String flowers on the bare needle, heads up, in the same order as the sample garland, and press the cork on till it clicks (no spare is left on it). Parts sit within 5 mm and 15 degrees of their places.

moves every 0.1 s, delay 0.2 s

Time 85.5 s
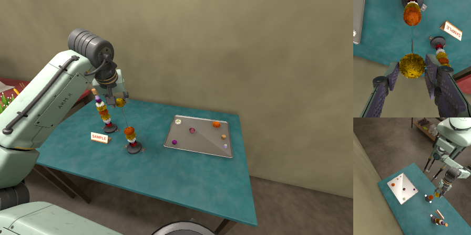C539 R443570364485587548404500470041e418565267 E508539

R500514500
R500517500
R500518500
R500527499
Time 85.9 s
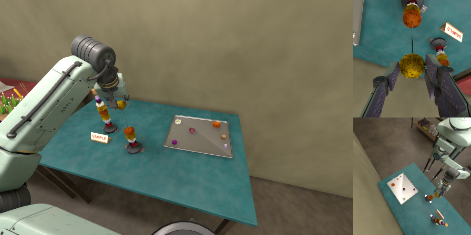C539 R443575364485586548404500470041e417569266 E508539

R500537500e497521493
R500545500e497525491
R500545500
R501539500
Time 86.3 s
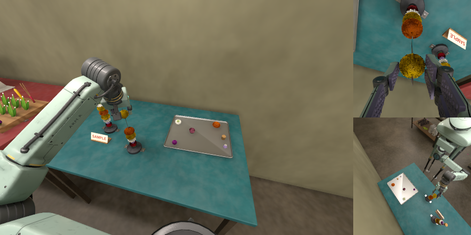C539 R443590364485587548405500470041e416578263 E508539

R500528499e499515492
R500516499
R500505500500500500518
hold
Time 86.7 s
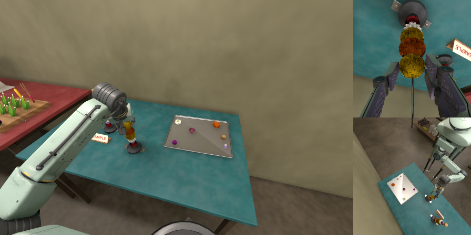C539 R443603364485586548404500470041e416586260 E508539

hold
hold
hold
hold
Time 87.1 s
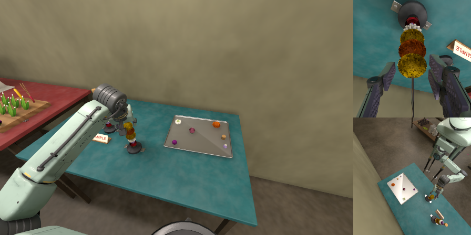C539 R443603364485586548404500470060e416586260 E508539

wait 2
R504499486
R510499472500500500495
R520501468500499500500
R531504475499498500500e499500496
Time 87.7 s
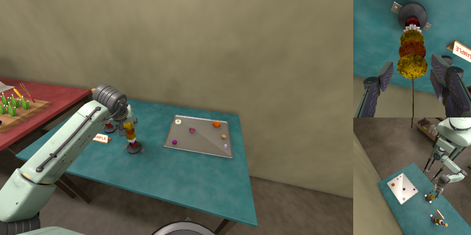C539 R445603360485586548404500470059e415587256 E508539

R540510494499497500500e502494518
R544514514499496500500e506493540
R541516529500495499500e511495551
R538517536500495499500e516495555
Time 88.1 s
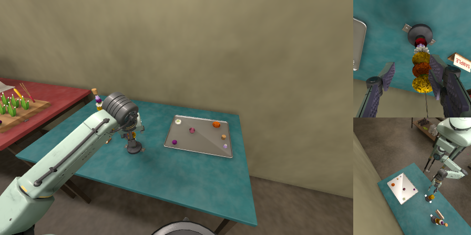C539 R459606354483586547406500467054e416586263 E508539

R533516539500496500500e517497550
R531515541500497500500e521498549
R529515543500496500500e524500547
R527515543501496500500e526501544
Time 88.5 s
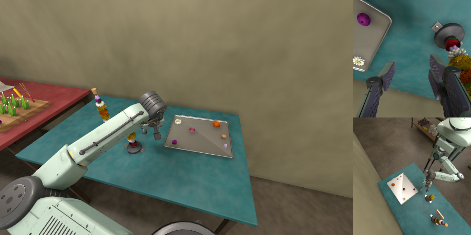C539 R475613370480587546408500461054e424584286 E508539

R528516544501496500500e528503541
R528515544501496500500e532503540
R527514543501496500500e532501536
R528517544501496500500e536503535
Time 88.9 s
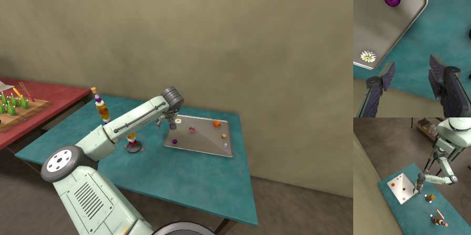C539 R487619388477587544411500455054e436584305 E508539

R527516544501496500500e538503533
R527514543501496500500e540502530
R521513535501497500500e534503523
R516509526501498500500
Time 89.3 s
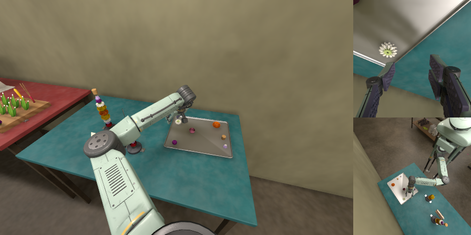C539 R498626407474587543414500449054e453585320 E508539

R508505514
hold
hold
hold
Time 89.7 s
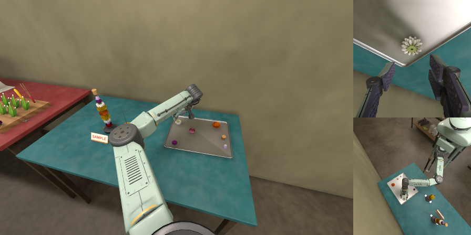C539 R504630417473587542416499446054e460586324 E508539

R498504502500492499500
R497509503500485500500
R498511503500483500500
R499512503500484500500
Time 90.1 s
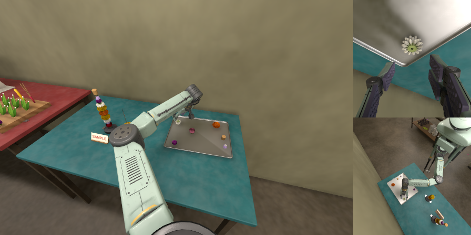C539 R504631417470587540420500440054e463587326 E508539

R499515502500490500500
R499518501e503505501
R499515500
R500510500
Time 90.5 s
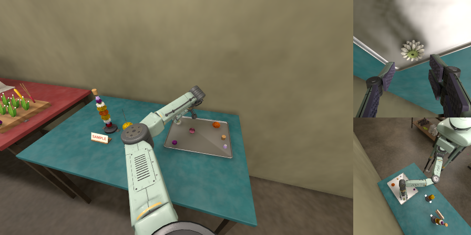C539 R503637418463587534432500426054e468590328 E508539

R501505500
R500502500
hold
R500500500500500500481
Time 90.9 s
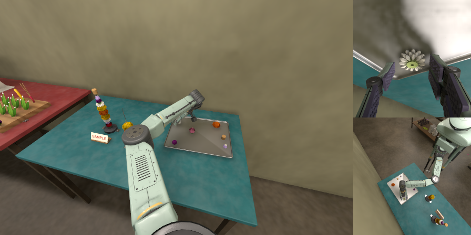C539 R503641418463587534432500427054e468590328 E508539

hold
hold
hold
hold
hold
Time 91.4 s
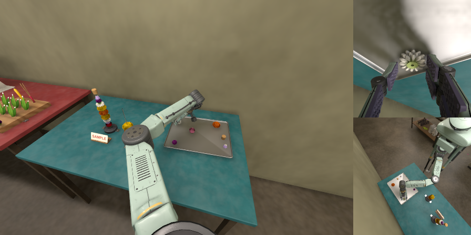C539 R503641418463587534432500427042e468590328 E508539

hold
hold
R500501500
hold
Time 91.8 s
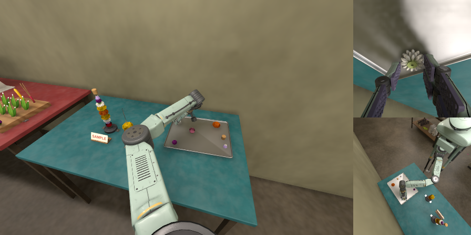C539 R503640418463587534432500427036e468590328 E508539

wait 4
R499485499
R496469497
R489457491500503500500e483478494
R481454484500505500500
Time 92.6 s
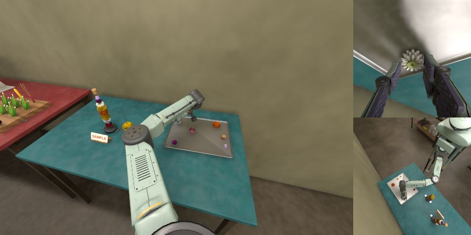C539 R503636418463587534432500427036e467588327 E508539

R474457477500507500500
R470461474500508500500
R467463472499508500500
R467463472499508500500e463484471
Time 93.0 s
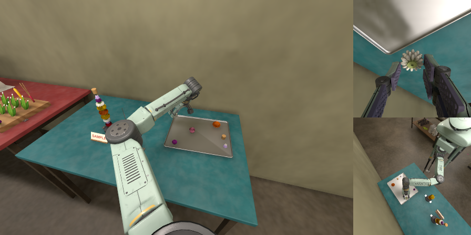C539 R494617410466586538426501433036e453579320 E508539

R466463471499508500500e466484469
R467464471499508500500e470486470
R467464472499508500500e471486467
R467462472500508500500e472473462
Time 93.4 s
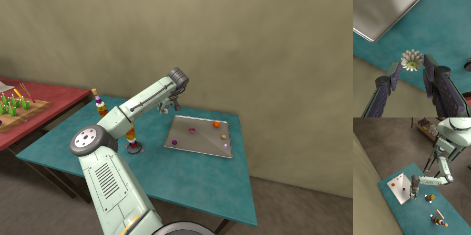C539 R480601398471587541418500442036e438573307 E508539

R468465472500508500500e475476461
R467463472500508500500e479482463
R467465472499508500500
R466465471499508500500e484490465
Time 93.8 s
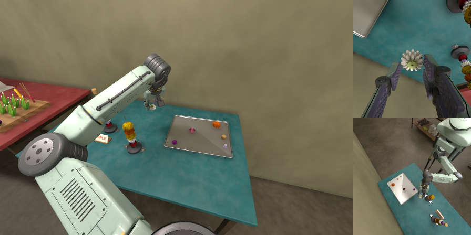C539 R466586385477586545412500453036e427565290 E508539

R465470470500508500500e485483458
R464477469500508500500e485489455
R469487473500507500500e488501464
R476497480499505500500
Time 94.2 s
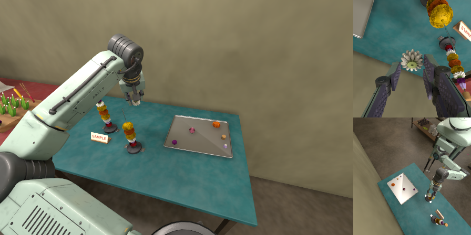C539 R451572372482586547407500464036e420560272 E508539

R487502489499503500500
R496501497
hold
hold
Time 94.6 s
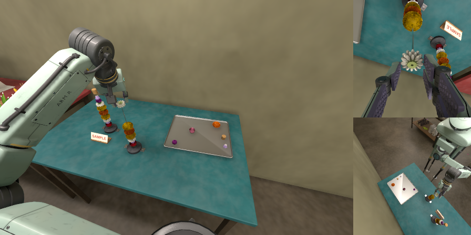C539 R443570365486587548404500471036e418563265 E508539

R500500500
R500501500
R500507500
R500515501
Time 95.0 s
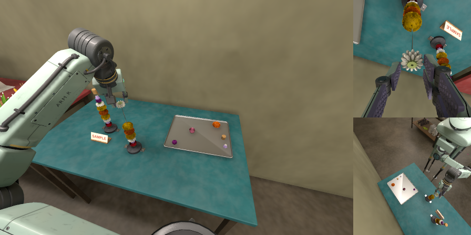C539 R443570365485587548404500470036e418563265 E508539

R500519501
R500522500
R500531499e496517492
R500540499e496522491
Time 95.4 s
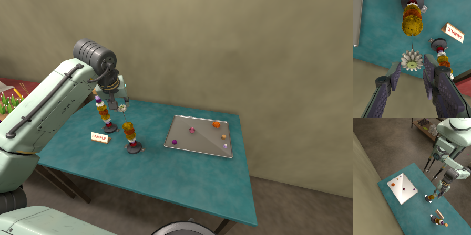C539 R443578365485587548404500470036e417568265 E508539

R500540500e497523493
R500532500e498517494
R500517500
R501505500500500500516
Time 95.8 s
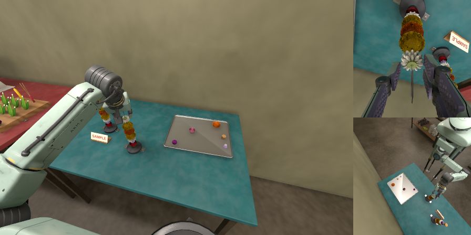C539 R443594365485587548404500470036e416577261 E508539

hold
R500500500
hold
hold
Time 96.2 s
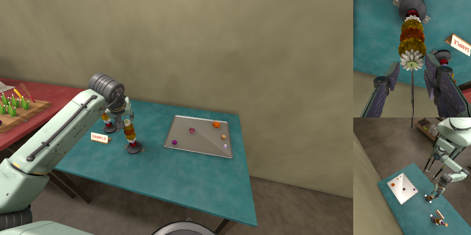C539 R443596365485587548404500470047e416578261 E508539

hold
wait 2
R504499487
R509499474500500500489
R516502466500501500500
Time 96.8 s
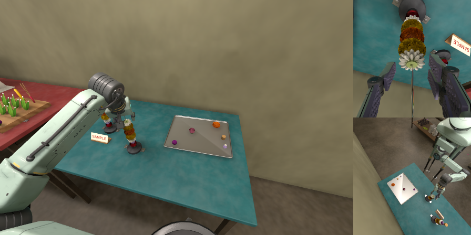C539 R443596364485587548405500470052e415578260 E508539

R525507469500503500500e498506482
R533516486500505500500
R537524504499506500500
R540528513499507499500
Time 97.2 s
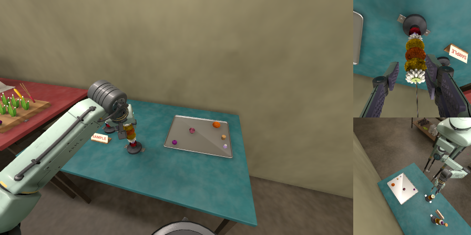C539 R452597352486586549404500473041e415581254 E508539

R542529515499508499500e505508528
R539526515500508500500
R539526515500508500500
R540528516500508500500
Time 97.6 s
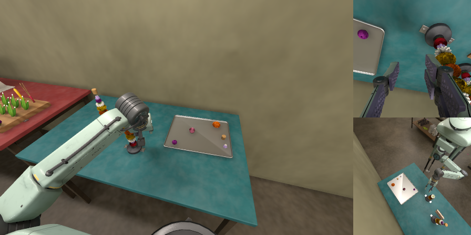C539 R469609357492587549401500483041e417585266 E508539

R539528517500507500500e510510530
R537526517501507499500e512510528
R537525517501507499500e514512529
R530521515500506500500e512509525
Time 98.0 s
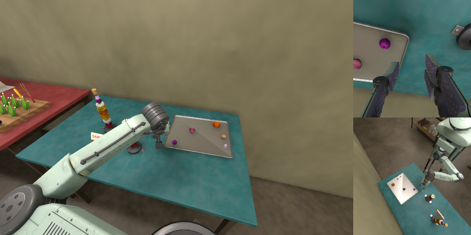C539 R486621365497587550400500494041e421590279 E508539

R521515511500504500500e510507518
R511508506e505502509
Re501501502
hold
